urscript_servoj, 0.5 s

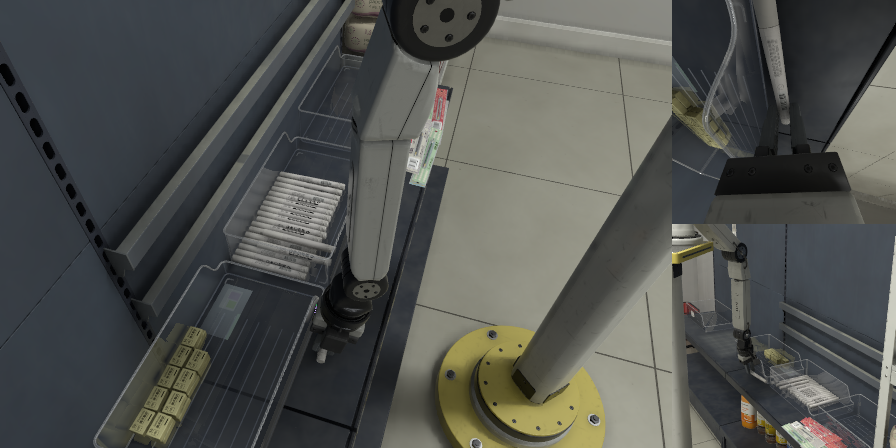R joints 22 124 55 1 -14 104, 416 -126 35, 24 -10 -97, -77 59 -25, 12. Camera 573 198 719, -31 -58 -75, -89 46 1
servoj([0.3883, 2.1604, 0.9653, 0.0176, -0.2487, 1.8080])
rq_move(209)

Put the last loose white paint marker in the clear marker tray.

servoj([0.3814, 1.8524, 1.3998, 0.0151, -0.3200, 1.7033])
rq_move(255)
